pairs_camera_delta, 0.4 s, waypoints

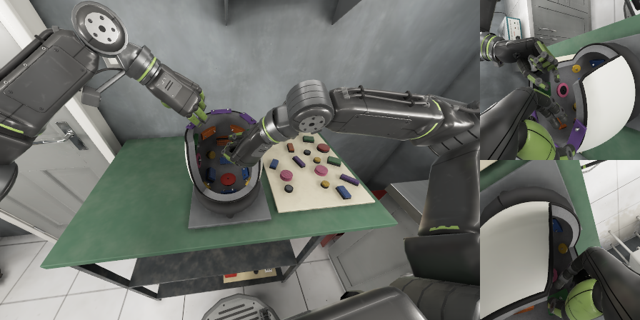R -24 -43 432, -63 -30 71, -22 95 20, 6, tips 15 32 125, 15 62 126, 6 44 75, -10 40 66, -21 39 60. L -128 -116 439, 9 13 99, -85 -51 14, 30, tips 15 -22 124, 24 -66 125, 6 -66 125, -10 -40 66, -21 -39 60. Base. Camera 511, 0 -73 -68

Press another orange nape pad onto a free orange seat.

R: position x=+43 y=-16 z=-31 rotation rx=-22.0 ry=-0.2 rz=+21.8 grip=-1 thumb thumb_x=+0 thumb_y=+0 thumb_z=+0 index index_x=+1 index_y=-1 index_z=-1 middle middle_x=+0 middle_y=+0 middle_z=+0 ring ring_x=+0 ring_y=+0 ring_z=+0 little little_x=+1 little_y=+0 little_z=-1 | L: position x=-20 y=-9 z=-37 rotation rx=-0.1 ry=+0.0 rz=+0.0 grip=-6 thumb thumb_x=+0 thumb_y=+1 thumb_z=+0 index index_x=+0 index_y=+8 index_z=+0 middle middle_x=+0 middle_y=+8 middle_z=+0 ring ring_x=+0 ring_y=+0 ring_z=+0 little little_x=+0 little_y=-1 little_z=+0 | base forward=+0 left=+0 turn_left=+0.0
